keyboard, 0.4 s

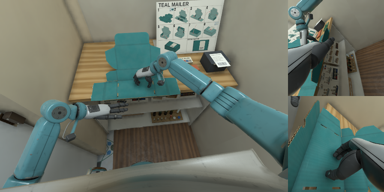R -3 537 435, 2 100 5, -94 0 33, 46, tips 15 16 125, 21 77 125, 4 78 125. L -166 532 223, 9 99 5, -87 10 -49, 28, tips 55 -104 74, 26 -141 101, 4 -154 101. Base. Head -8 57. Camera 1395, 0 83 55, 100 0 0

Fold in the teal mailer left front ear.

R> z4 index -1 1 -1 L> z34 thumb 12 67 40 index -4 28 23 middle 1 28 19
